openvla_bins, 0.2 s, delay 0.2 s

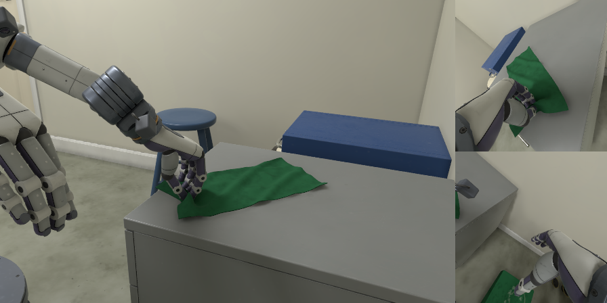R -215 50 390, -2 93 37, 92 16 -35, 96, tips 15 -12 123, 21 106 124, 4 106 125, -13 107 122, -28 104 102. L -79 78 696, 1 93 38, -88 19 -44, 0, tips 16 -44 121, 20 -57 124, 4 -56 123, -12 -56 122, -28 -58 109. Camera 942, 2 -93 -37

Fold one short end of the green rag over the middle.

128 128 128 128 128 128 255 128 128 128 128 128 128 128 128 128 128 128 128 128 128 128 133 115 125 123 124 138 0 129 127 127 128 130 128 128 128 128 128 130 128 128 130 128
